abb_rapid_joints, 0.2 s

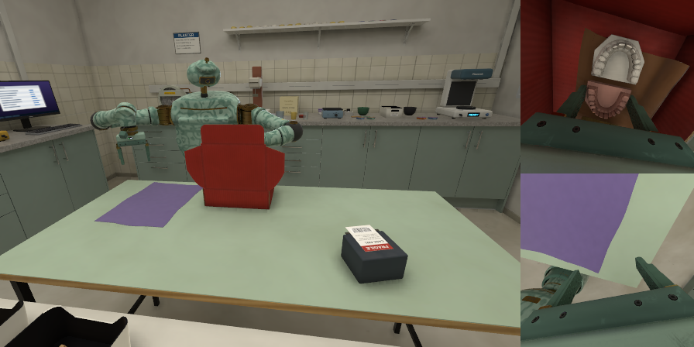R joints 100 55 -77 119 138 -124 79, 444 -233 152, 1 1 -100, 49 -87 -1, 97. L joints 88 53 -87 111 112 -103 -1, 477 245 22, 0 0 -100, -100 2 0, 71. Torso joints 247. Base. Camera 1456 473 487, -93 -12 -35, -13 99 -2
T_ROB_R: MoveAbsJ [100.0,54.6,-77.2,119.4,137.9,-123.9,78.7], vmax, fine, tool0;
T_ROB_R: g_MoveTo 97.4;
T_ROB_L: MoveAbsJ [88.0,53.0,-86.6,110.6,111.8,-103.4,-0.7], vmax, fine, tool0;
T_ROB_L: g_MoveTo 71.4;
Set_torso [247.4];
Set_base [0.0,0.0,0.0];

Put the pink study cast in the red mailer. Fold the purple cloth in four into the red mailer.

T_ROB_R: MoveAbsJ [98.1,54.0,-75.9,118.5,136.3,-123.8,74.1], vmax, fine, tool0;
T_ROB_R: g_MoveTo 90.4;
T_ROB_L: MoveAbsJ [88.5,53.0,-86.6,110.8,112.4,-103.8,-0.5], vmax, fine, tool0;
T_ROB_L: g_MoveTo 91.7;
Set_base [0.0,0.1,0.0];
